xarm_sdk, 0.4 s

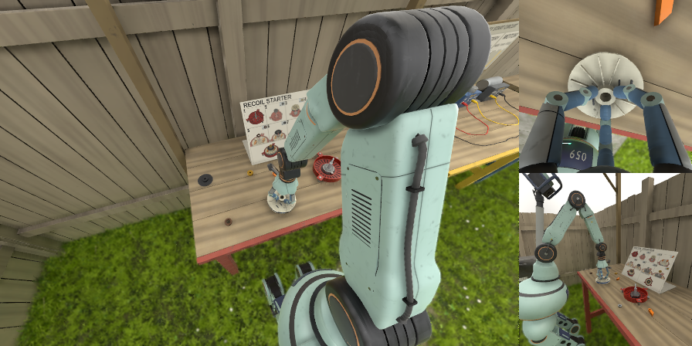R 346 -15 846, 1 0 -100, -18 -98 -1, 26, tips 0 -21 146, 18 11 146, -18 11 146. Base. Camera 45 187 1492, 56 -19 -81, -32 -95 0
arm.set_servo_cartesian([346.2, -15.0, 846.2, -179.6, -0.7, -10.3])
arm.set_gripper_position(156)
arm.move_thumb(0.0, -21.2, 146.2)
arm.move_index(18.0, 11.3, 146.3)
arm.move_middle(-17.8, 10.6, 145.5)
base.move(0.0, 0.0, 0.0)

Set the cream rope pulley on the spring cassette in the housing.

arm.set_servo_cartesian([369.4, -90.7, 898.5, -180.3, -10.3, -15.6])
arm.set_gripper_position(68)
arm.move_thumb(0.0, -15.3, 143.5)
arm.move_index(11.0, 5.3, 143.3)
arm.move_middle(-11.7, 7.2, 143.0)
base.move(-0.1, 0.0, 0.0)
